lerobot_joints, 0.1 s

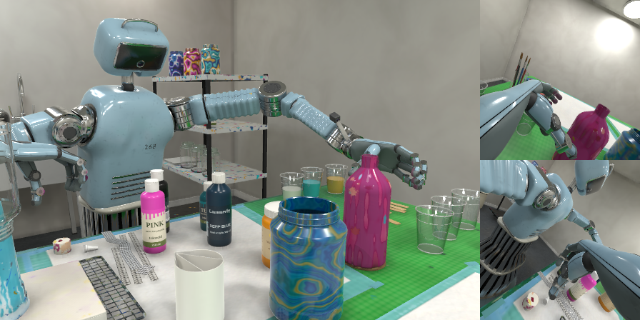R joints 2 76 34 106 142 -103 -71, 329 -301 140, -3 15 -99, -19 97 16, 60, tips 16 51 128, 25 127 127, 6 128 127, -11 128 123, -28 131 106. L joints 104 71 -111 67 55 22 124, 807 229 168, 18 -90 -40, -98 -15 -8, 108, tips 16 -23 126, 25 -155 127, 6 -155 127, -12 -156 122, -27 -154 105. Torso joints 214. Camera 1138 -551 354, -69 69 -19, 71 71 0
{"right_j1.pos": 2.1, "right_j2.pos": 76.4, "right_j3.pos": 33.6, "right_j4.pos": 106.5, "right_j5.pos": 141.5, "right_j6.pos": -103.0, "right_j7.pos": -71.3, "right_grip.pos": 56, "right_thumb_x.pos": 16.0, "right_thumb_y.pos": 51.0, "right_thumb_z.pos": 127.8, "right_index_x.pos": 24.8, "right_index_y.pos": 127.3, "right_index_z.pos": 127.2, "right_middle_x.pos": 6.0, "right_middle_y.pos": 127.7, "right_middle_z.pos": 126.9, "right_ring_x.pos": -11.1, "right_ring_y.pos": 127.7, "right_ring_z.pos": 122.6, "right_little_x.pos": -27.9, "right_little_y.pos": 130.8, "right_little_z.pos": 105.7, "left_j1.pos": 103.5, "left_j2.pos": 70.6, "left_j3.pos": -110.6, "left_j4.pos": 67.0, "left_j5.pos": 54.6, "left_j6.pos": 22.2, "left_j7.pos": 123.7, "left_grip.pos": 100, "left_thumb_x.pos": 16.2, "left_thumb_y.pos": -22.7, "left_thumb_z.pos": 126.3, "left_index_x.pos": 24.5, "left_index_y.pos": -155.5, "left_index_z.pos": 127.4, "left_middle_x.pos": 6.0, "left_middle_y.pos": -155.3, "left_middle_z.pos": 127.3, "left_ring_x.pos": -11.8, "left_ring_y.pos": -156.4, "left_ring_z.pos": 122.4, "left_little_x.pos": -27.4, "left_little_y.pos": -154.0, "left_little_z.pos": 104.6, "t1.pos": 213.8}

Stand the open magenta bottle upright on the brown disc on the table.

{"right_j1.pos": 2.0, "right_j2.pos": 76.4, "right_j3.pos": 33.7, "right_j4.pos": 106.5, "right_j5.pos": 141.5, "right_j6.pos": -103.1, "right_j7.pos": -71.3, "right_grip.pos": 55, "right_thumb_x.pos": 16.6, "right_thumb_y.pos": 50.7, "right_thumb_z.pos": 127.6, "right_index_x.pos": 24.4, "right_index_y.pos": 127.9, "right_index_z.pos": 127.5, "right_middle_x.pos": 6.0, "right_middle_y.pos": 127.5, "right_middle_z.pos": 126.9, "right_ring_x.pos": -11.1, "right_ring_y.pos": 127.0, "right_ring_z.pos": 122.9, "right_little_x.pos": -28.0, "right_little_y.pos": 131.0, "right_little_z.pos": 105.7, "left_j1.pos": 104.2, "left_j2.pos": 70.8, "left_j3.pos": -112.0, "left_j4.pos": 65.9, "left_j5.pos": 53.5, "left_j6.pos": 23.5, "left_j7.pos": 125.6, "left_grip.pos": 100, "left_thumb_x.pos": 16.0, "left_thumb_y.pos": -22.6, "left_thumb_z.pos": 126.3, "left_index_x.pos": 24.6, "left_index_y.pos": -155.7, "left_index_z.pos": 127.7, "left_middle_x.pos": 5.9, "left_middle_y.pos": -155.1, "left_middle_z.pos": 127.4, "left_ring_x.pos": -11.7, "left_ring_y.pos": -156.4, "left_ring_z.pos": 122.4, "left_little_x.pos": -27.9, "left_little_y.pos": -156.0, "left_little_z.pos": 103.8, "t1.pos": 213.8}
